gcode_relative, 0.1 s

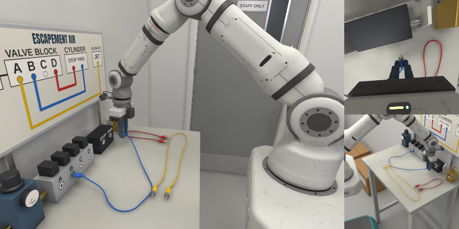R 649 -86 56, 0 0 -100, 8 -100 0, 12. Base. Camera 219 510 418, 33 -88 -36, -93 -36 4

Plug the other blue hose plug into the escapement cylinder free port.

G91 G1 X6.5 Y0.5 Z-3.3 A0.0 B0.1 C1.8 S0.4
